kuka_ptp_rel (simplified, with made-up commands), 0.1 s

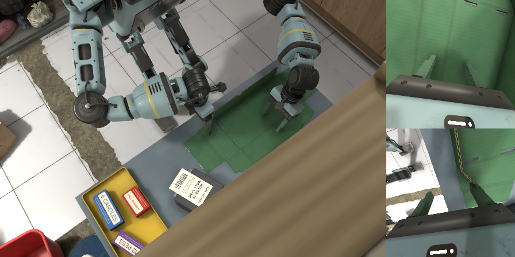R joints 100 38 -79 109 75 -94 -18, 474 -156 826, 1 0 -100, 100 -4 1, 88. L joints 100 11 -73 50 89 -74 -59, 641 34 798, -3 -42 -91, -100 6 0, 69. Torso joints 376. Base. Camera 914 -464 1914, -35 22 -91, 63 77 -6

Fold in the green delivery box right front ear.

R: PTP_REL {A1 1.04, A2 -2.42, A3 -0.85, A4 -2.82, A5 0.59, A6 0.59, A7 -0.21}
R: GRIP(83.8)
L: PTP_REL {A1 0.07, A2 -0.03, A3 0.00, A4 0.00, A5 -0.01, A6 -0.04, A7 0.05}
L: GRIP(69.8)
